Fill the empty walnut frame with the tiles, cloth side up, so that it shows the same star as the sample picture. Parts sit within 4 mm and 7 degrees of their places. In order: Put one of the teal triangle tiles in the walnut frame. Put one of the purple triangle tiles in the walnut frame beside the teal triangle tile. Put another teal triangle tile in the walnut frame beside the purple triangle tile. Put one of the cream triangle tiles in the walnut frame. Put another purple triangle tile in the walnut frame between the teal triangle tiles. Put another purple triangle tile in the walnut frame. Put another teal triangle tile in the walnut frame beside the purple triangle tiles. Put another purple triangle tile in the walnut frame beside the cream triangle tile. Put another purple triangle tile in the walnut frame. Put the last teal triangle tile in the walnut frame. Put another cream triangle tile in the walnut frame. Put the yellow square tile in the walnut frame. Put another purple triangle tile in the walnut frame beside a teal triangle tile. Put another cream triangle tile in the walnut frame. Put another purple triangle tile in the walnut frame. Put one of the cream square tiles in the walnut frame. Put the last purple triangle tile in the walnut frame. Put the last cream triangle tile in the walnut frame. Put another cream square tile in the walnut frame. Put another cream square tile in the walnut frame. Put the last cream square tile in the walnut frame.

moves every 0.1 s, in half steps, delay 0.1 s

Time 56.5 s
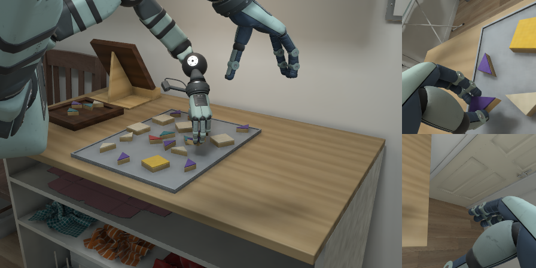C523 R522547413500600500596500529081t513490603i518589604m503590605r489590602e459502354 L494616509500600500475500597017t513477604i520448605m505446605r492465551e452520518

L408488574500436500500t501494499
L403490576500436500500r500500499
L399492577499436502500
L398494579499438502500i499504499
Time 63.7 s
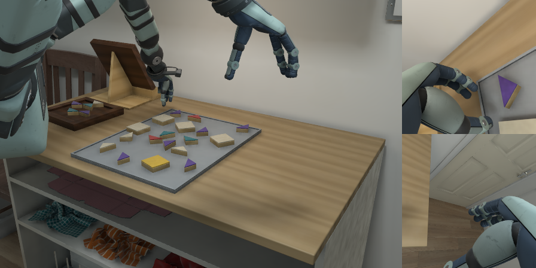C523 R522547414500600500596500529081t513490603i518589604m503590605r489590602e459502354 L472616586500600499480499402037t512485605i520436606m505436606r492466556e449515516

L545518502500486500500
L522512502500492500500
L506504502
hold
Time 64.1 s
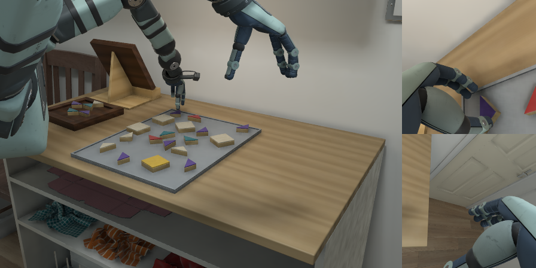C523 R522547414500600500596500529081t513490603i518589604m503590605r489590602e459502354 L481619587500600499489499401037t512485605i520436606m505436606r492466556e453521516

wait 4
L498498501
hold
hold
hold
L498510501500498500500
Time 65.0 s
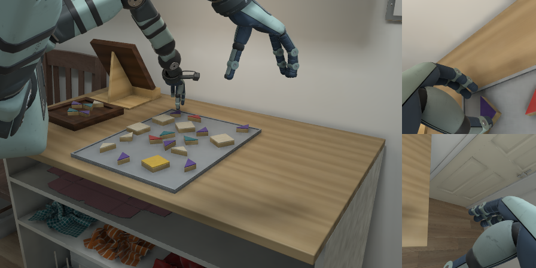C523 R522547414500600500596500529081t513490603i518589604m503590605r489590602e459502354 L481619587500600499489499401037t512485605i520436606m505436606r492466556e453522516

L496520501
L496524499e511524499
L500520500t500498500i500502500m500502500
L500516500
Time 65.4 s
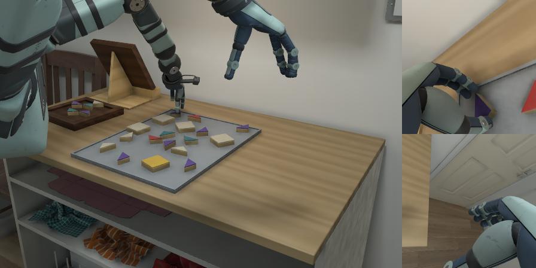C523 R522547414500600500596500529081t513490603i518589604m503590605r489590602e459502354 L481623587500600499490499401037t512485605i520436606m505436606r492466556e454524517

L498510499t500497500i500503500m500502500
Lt500494500i500505500m500505500
Lt500491500i500508500m500508500
Lt500490500m500508500
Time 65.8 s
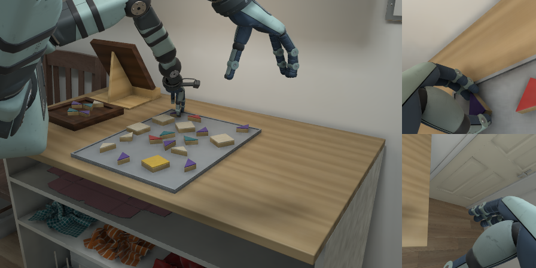C523 R522547414500600500596500529081t513490603i518589604m503590605r489590602e459502354 L481625587500600499489499401028t512481605i520441606m505440606r492466556e455526517

Lt500501500i499507500m500501500
Lt500497499i499502499m500503498
Lt501494498i499502499m500504498r500500498
L498492499t501492498m500505498
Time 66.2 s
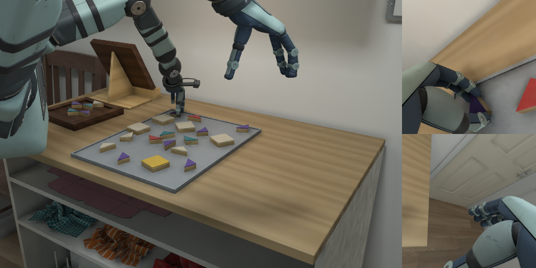C523 R522547414500600500596500529081t513490603i518589604m503590605r489590602e459502354 L481625587500600499490499401023t512480605i520446606m505442606r492466556e455526517

L498482499r500500497
L498470499t500494499
L494464500500498500500
L483468501501486498500i500502500r500499498
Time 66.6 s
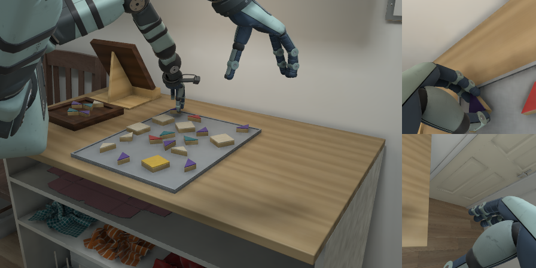C523 R522547414500600500596500529081t513490603i518589604m503590605r489590602e459502354 L481620587500600499490499401022t513479605i520445605m505442606r492466553e454524516

L465474505500472500500
L433480508500458500500
L405482510500452500500
L388486512500448500500
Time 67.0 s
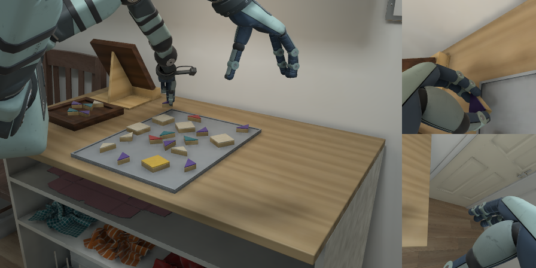C523 R522547414500600500596500529081t513490603i518589604m503590605r489590602e459502354 L471615588501600500513500401022t513479605i521446606m505442606r492465551e452519515

L380486513500448500500
L379490515500452500500
L380494513500454500500
L382496514499454502500e481494532
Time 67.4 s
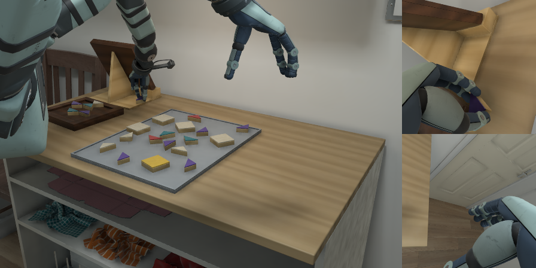C523 R522547414500600500596500529081t513490603i518589604m503590605r489590602e459502354 L446613592501600500547499412022t513479605i521446606m505442606r492465551e447514520

L380496513499452502500
L380498513500452500500
L380500513500454500500
L380502513500454500500
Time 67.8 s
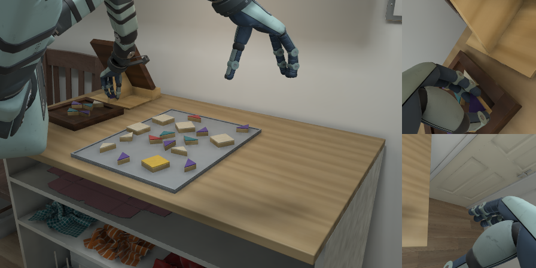C523 R522547414500600500596500529081t513490603i518589604m503590605r489590602e459503354 L421613595501600500575499433022t513479605i521446606m505442606r492465551e441512528

L380502513500452500500
L384502513502452501500
L384506513501450502500
L399508511499454502500
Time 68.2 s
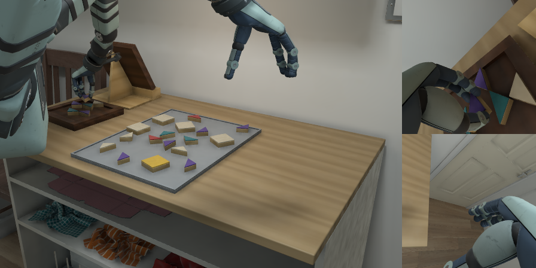C523 R522547414500600500596500529081t513490603i518589604m503590605r489590602e459503354 L396613598501600501593500463022t513479605i521446606m505442606r492465551e432512540

L419510508500458500500
L447512504500466500500
L470512502500474500500
L487506501500486500500
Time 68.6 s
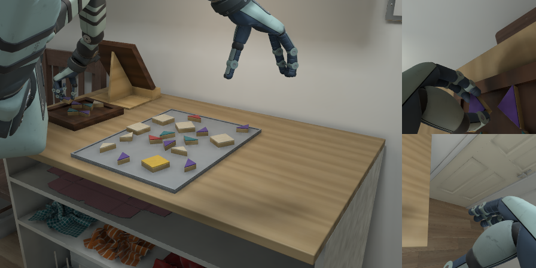C523 R521547414500600500596500529081t513490603i518589604m503590605r489590602e459503354 L381616600500600500600500492022t513479605i521446606m505442606r492465551e423515550

hold
L499498498t499494499i499502499m501504499
hold
hold
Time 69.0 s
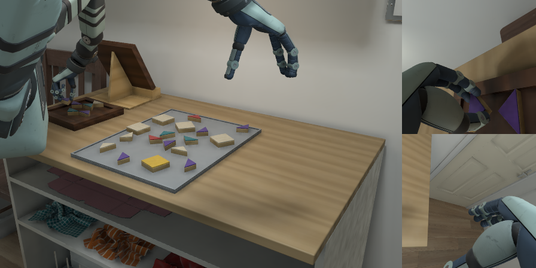C523 R522547414500600500596500529081t513490603i518589604m503590605r489590602e459503354 L380617600500600500600500495022t512479605i520446605m505442606r492465551e422517551

hold
L501498498
hold
hold
